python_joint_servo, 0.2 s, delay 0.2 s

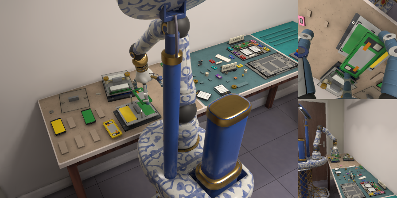R joints 20 6 21 131 -16 46 -70, 371 -39 133, -2 -16 -99, 12 98 -17, 140, tips 0 -82 147, 66 38 147, -66 38 146. Torso joints 550. Base. Camera -598 571 1046, 65 -41 -64, -56 -83 -4
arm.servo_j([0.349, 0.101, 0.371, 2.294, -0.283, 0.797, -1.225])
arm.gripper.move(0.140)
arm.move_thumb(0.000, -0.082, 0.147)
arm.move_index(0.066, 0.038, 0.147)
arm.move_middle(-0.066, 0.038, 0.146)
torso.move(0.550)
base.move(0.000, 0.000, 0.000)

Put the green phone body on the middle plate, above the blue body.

arm.servo_j([0.335, 0.235, 0.314, 2.352, -0.430, 0.623, -1.116])
arm.gripper.move(0.125)
arm.move_index(0.053, 0.036, 0.150)
arm.move_middle(-0.053, 0.036, 0.149)
